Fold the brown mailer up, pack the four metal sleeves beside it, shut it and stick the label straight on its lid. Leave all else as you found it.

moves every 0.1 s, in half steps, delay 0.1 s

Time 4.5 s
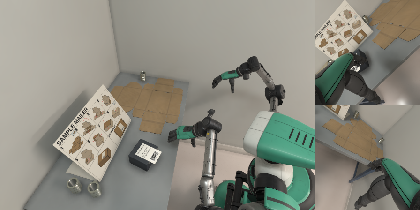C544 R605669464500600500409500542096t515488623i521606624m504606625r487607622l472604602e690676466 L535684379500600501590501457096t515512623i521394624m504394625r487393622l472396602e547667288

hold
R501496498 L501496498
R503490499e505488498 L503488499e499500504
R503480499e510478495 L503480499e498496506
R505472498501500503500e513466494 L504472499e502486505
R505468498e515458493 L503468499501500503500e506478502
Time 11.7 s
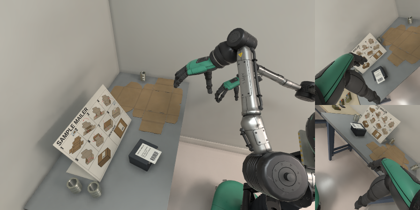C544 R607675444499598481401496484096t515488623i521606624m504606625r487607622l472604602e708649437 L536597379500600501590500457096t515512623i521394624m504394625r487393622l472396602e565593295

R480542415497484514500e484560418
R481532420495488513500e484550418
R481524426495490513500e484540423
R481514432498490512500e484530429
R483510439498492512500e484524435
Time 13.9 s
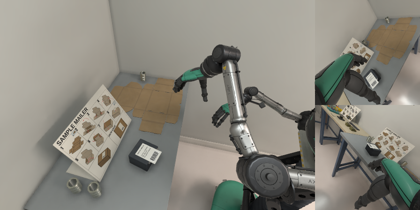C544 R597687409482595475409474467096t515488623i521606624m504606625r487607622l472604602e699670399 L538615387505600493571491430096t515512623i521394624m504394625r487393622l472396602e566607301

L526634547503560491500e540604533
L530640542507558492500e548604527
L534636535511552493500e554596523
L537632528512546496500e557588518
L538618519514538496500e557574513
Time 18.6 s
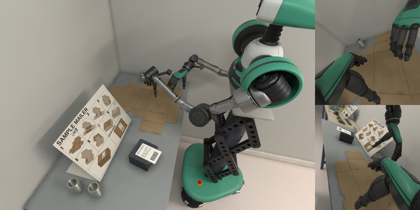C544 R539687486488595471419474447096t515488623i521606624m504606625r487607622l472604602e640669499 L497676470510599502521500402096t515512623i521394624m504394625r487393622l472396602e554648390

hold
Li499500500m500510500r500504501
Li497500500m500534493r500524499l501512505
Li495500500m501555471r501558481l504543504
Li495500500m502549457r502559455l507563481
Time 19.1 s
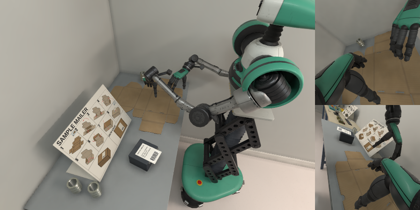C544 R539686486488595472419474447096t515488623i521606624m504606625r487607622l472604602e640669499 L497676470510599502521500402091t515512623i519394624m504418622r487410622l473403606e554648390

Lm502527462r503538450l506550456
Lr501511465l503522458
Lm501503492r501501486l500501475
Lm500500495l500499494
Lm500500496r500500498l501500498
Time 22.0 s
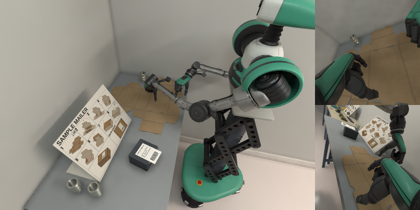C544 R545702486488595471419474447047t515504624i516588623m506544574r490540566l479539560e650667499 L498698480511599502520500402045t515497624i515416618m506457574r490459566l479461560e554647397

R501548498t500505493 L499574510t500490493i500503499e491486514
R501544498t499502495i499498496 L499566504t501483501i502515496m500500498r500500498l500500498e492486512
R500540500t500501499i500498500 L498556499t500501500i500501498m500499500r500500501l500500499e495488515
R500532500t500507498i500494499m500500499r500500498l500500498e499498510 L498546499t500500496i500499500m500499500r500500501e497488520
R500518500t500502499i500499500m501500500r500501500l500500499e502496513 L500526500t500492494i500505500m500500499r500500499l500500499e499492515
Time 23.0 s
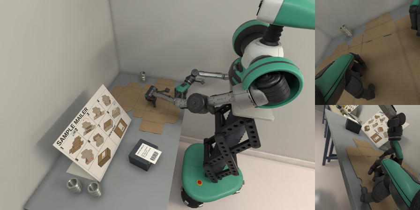C544 R545714485488595472419474448022t516521613i516572612m506544571r490540563l479539556e650667500 L498716482510599502520500402025t516482615i516426613m506457573r490460565l479461559e553642402

Rr500500502 L500512500t499507497i499492500m500500502r500500502l500500501
Rr500500501 L500512500
L501518498t499503498
L501520498t499503499
L501524496
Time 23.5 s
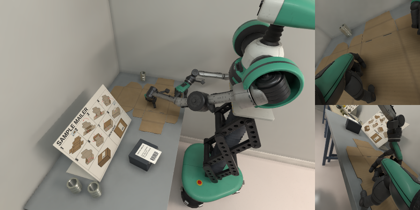C544 R545714485488595472419474448036t515512612i515582613m506544574r490540566l478539559e650667500 L497718482510599503520501402034t516488611i516420612m506457574r490460566l478461560e553641404

hold
R497502501 Lt498501502i499497502
Li499496502
Lt498501503i499495502
hold
R497506503 L502526494i499494502
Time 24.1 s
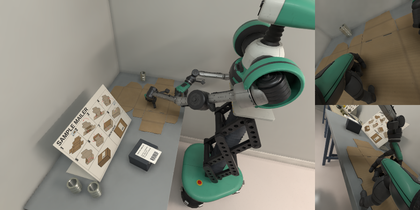C544 R546714485487595472419474447036t515512612i515582613m506544574r490540566l478539560e650667499 L497718482510600503520501402035t516489610i516421612m506457574r490460566l478461560e553640406

R496510505 L500530494t497501503
R494512504 L502532494i498493503
R494512504 L502534494
R493512502 Lt496500503i498492503
R493512502 Lt496499503i498491503
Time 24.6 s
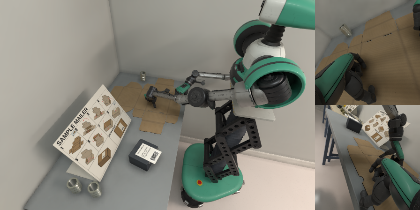C544 R546716485487595472419474447036t515512612i515582613m506544574r490540566l478539560e649667500 L497718483510600502520500402036t516490610i516421612m506457574r490460566l478461560e553638409

R492510504 Lt496498503i498490503
R492502504 Lt495498503i497489503
R492502504 Lt495497502i497488503
hold
Lt495496502i497487503
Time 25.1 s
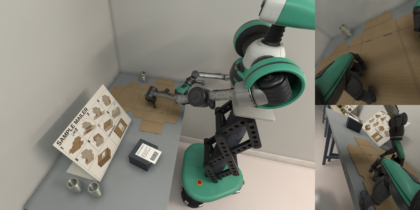C544 R546717485487595472419474447036t516512612i515582613m506544574r490540566l478539560e649667499 L497718483510600502520500402036t516489610i516421612m506457574r490460566l478461560e553638409

hold
Rt499500500 Lt494495502i497486503
hold
R492506504 Li497485503
R492508504 Lt494494501
Rt500499501 L503532492i497484503
hold
R492508504 Lt496496501i497485503
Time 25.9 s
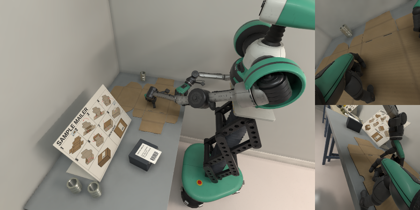C544 R546717485487595472419474448036t515512611i515582613m506544574r490540566l478539560e649667499 L497718483509600503521502402034t514486610i515419612m506457574r490460566l478461560e553639408

hold
R492508504t499499501 Li497485503
R490508505
R485508506 L501534496
R483508507 Lt497498501
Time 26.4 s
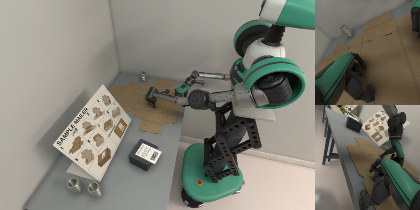C544 R545717485487595472419474448036t516512611i515582613m506544574r490540566l478539560e649668500 L497718482509599504521502402033t514486610i515418612m506457574r490460566l478461560e553640407

R481508506t498499501 L502534494
R483508507
R484508505 Lt498499502
R483508507t497498501
R483508507
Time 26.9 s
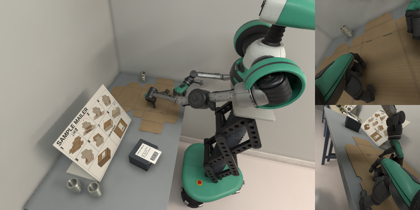C544 R543717486487595472419474448036t516512612i515582613m506544574r490540566l478539560e646668500 L497718483509599505520503402033t514486610i515418612m506457574r490460566l478461560e553639407

R483508507 Lt499500502
R492504504t495500501
R494506504 Lt499500501
R494508506t495501500 Lt499501501
Rt495501500
Lt499501501i497486503
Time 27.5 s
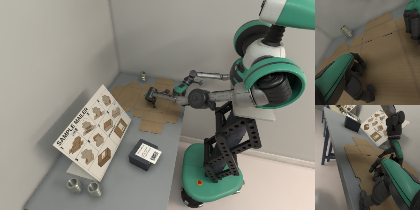C544 R542717486488595472419474448037t516511612i515582613m506544574r490540566l478539560e646668500 L497718483509599505520503402034t514486609i515418612m506457574r490460566l478461560e553639408

R492508506t494501500
hold
Rt494502500 Lt500502502
R492506506
R491504508t494502500 L504536493
R489502507
R489500507 L504536493
R487496506
R487492506 Lt499503502
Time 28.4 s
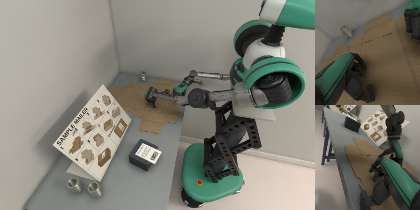C544 R542716486488595472419474448037t514511613i515582613m506544574r490540566l478539560e646668500 L497718483509599505520503402034t514486610i515418612m506457574r490460566l478461560e553639408

R487488506t496503499
R485484507
R483480507t496505498
R481476506
R477474507 Li498486503
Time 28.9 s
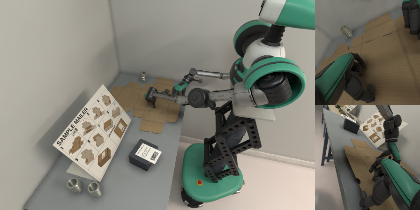C544 R541712486488595472419474448038t515510613i515582613m506544574r490540566l478539560e645668501 L497718483509599505520503402034t514486610i515418612m506457574r490460566l478461560e553639408

R488474504t500501499 Lt499504502
R506470502t504498500
R510478501
hold
hold
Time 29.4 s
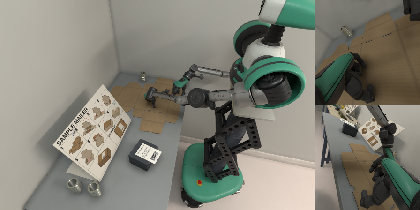C544 R541705486487595472419473447035t515513611i515582613m506544574r490540566l478539560e646668503 L497718483509599505520503402034t514486610i515418612m506457574r490460566l478461560e553639408

R494504504
hold
R502510505
R512522508499498497500
R511530510
R504534508
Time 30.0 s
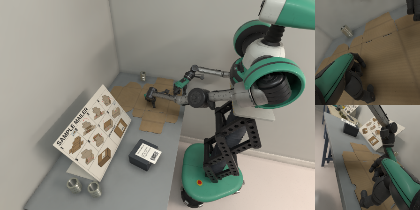C544 R543706487488595472419474447036t515512611i515582613m506544574r490540566l478539560e648667503 L497718483509599505520503402034t514486610i515418612m506457574r490460566l478461560e553639408

R497536503
R493536502
R493528502501500498500 Lt498504502
hold
hold
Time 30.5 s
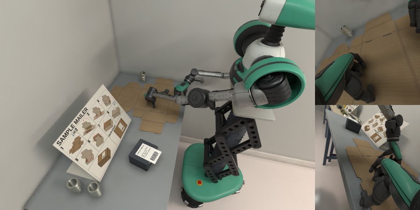C544 R545714487488595471419474447036t515512611i515582613m506544574r490540566l478539560e648667502 L497718483509599505520503402034t514486609i515418612m506457574r490460566l478461560e553639408

R494502504
Lt498504501
hold
R492504506
R489506507 Li498485503
Lt498503501
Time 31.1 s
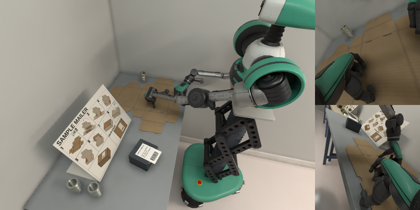C544 R544715487489595472419475447036t515512611i515582613m506544574r490540566l478539560e648667502 L497718483509599505520503402034t514487609i515419612m506457574r490460566l478461560e553639408

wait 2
Lt498503501
R497506503
R499510502498500499500e503502491
R497510501 Lt498503501
R496510501
